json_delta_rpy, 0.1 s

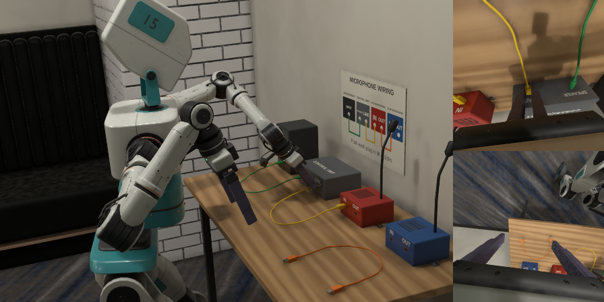R 276 -440 1052, 34 6 -94, -17 99 0, 128. L 601 191 830, 55 12 -83, -21 98 0, 15. Base. Camera 148 -1707 1609, 8 95 -31, 99 -10 -7

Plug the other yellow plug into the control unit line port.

{"left": {"grip": 0.26}}
